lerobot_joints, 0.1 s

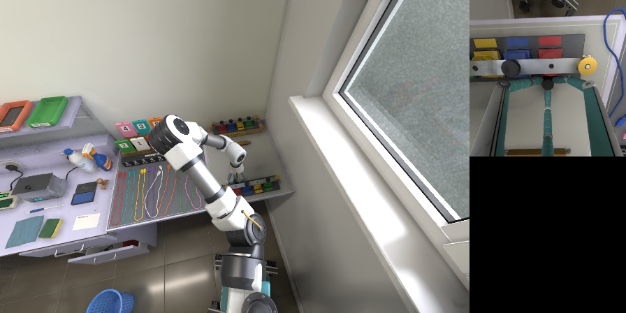R joints 139 26 110 124 -110 -38 -119, 125 -549 27, 0 0 -100, 97 -23 0, 23, tips 0 -18 200, 16 9 200, -15 9 200. Torso joints 265. Base. Head -84 56. Camera 81 -80 997, 6 -55 -83, -99 -11 0
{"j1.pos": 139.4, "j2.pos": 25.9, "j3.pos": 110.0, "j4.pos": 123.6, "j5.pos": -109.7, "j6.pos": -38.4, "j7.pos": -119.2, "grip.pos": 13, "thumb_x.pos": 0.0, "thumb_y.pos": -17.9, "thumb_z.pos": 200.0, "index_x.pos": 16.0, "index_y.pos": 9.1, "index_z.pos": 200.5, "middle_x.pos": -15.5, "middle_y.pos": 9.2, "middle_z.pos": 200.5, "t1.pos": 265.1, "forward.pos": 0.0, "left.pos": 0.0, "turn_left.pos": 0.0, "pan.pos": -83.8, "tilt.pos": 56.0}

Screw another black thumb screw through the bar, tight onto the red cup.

{"j1.pos": 139.4, "j2.pos": 25.9, "j3.pos": 110.0, "j4.pos": 123.6, "j5.pos": -109.7, "j6.pos": -38.4, "j7.pos": -119.2, "grip.pos": 4, "thumb_x.pos": 0.0, "thumb_y.pos": -12.1, "thumb_z.pos": 197.4, "index_x.pos": 6.6, "index_y.pos": 3.6, "index_z.pos": 196.4, "middle_x.pos": -6.6, "middle_y.pos": 3.7, "middle_z.pos": 196.4, "t1.pos": 265.1, "forward.pos": 0.0, "left.pos": 0.0, "turn_left.pos": 0.0, "pan.pos": -83.7, "tilt.pos": 56.0}
